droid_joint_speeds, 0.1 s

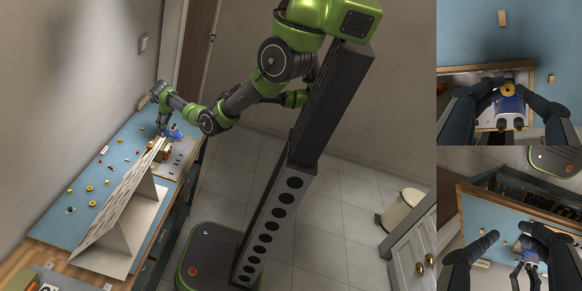R joints -13 -43 127 -50 -66 -80, 289 -262 142, 34 0 -94, -38 91 -14, 29, tips 0 -24 145, 12 22 146, -12 22 147. L joints -34 23 61 38 -71 105, 500 -140 90, 0 0 -100, -18 -98 0, 13, tips 0 16 144, 12 -14 146, -12 -15 147. Torso joints 832. Base. Camera 135 1051 1021, 6 -78 -62, -95 -23 21

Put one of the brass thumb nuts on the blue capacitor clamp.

[0.00, 0.00, 0.00, 0.00, 0.00, 0.00, 0.77, 0.000, 0.000, 0.000, 0.000, 0.000, 0.000, 0.000, 0.000, 0.000, 0.00, 0.00, -0.05, 0.01, 0.03, -0.03, 1.00, 0.000, 0.000, 0.000, 0.000, 0.000, 0.000, 0.000, 0.000, 0.000, 0.000, 0.000, 0.000, 0.00]
